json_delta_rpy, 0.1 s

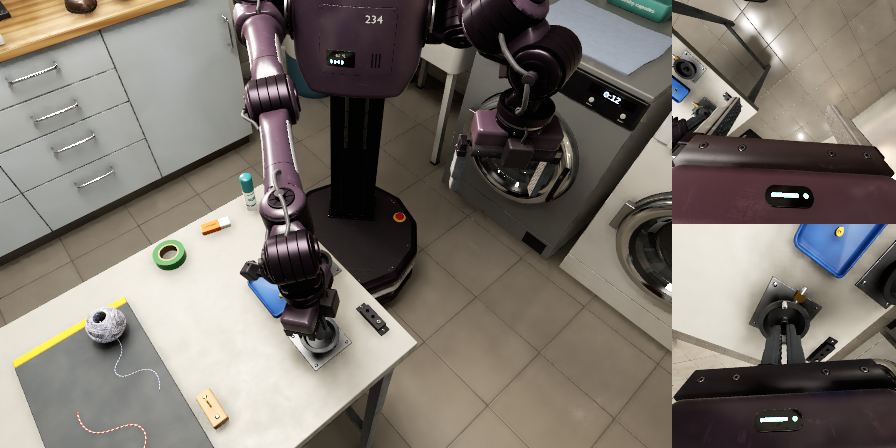R 715 -14 50, 2 15 -99, -99 16 0, 6. L 546 242 256, 0 0 -100, 0 100 0, 110. Camera 1044 45 763, -61 -6 -79, -10 99 0

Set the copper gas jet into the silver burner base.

{"right": {"position": {"x": 0.3, "y": 0.1, "z": -1.6}, "grip": 0.03}}
